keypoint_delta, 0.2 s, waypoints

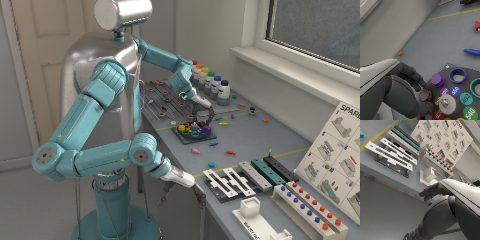R 11 666 779, 0 100 0, 100 0 1, 96, tips 15 -12 123, 23 106 124, 6 106 125. L 109 682 1345, 0 100 0, -99 1 -14, 33, tips 15 -23 125, 24 -70 125, 7 -72 126. Base. Camera 725, 1 45 89, 100 -1 0

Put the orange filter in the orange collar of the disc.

R500501500 L505490500492500498508500502t500505500i500494500m500495500 B500501500
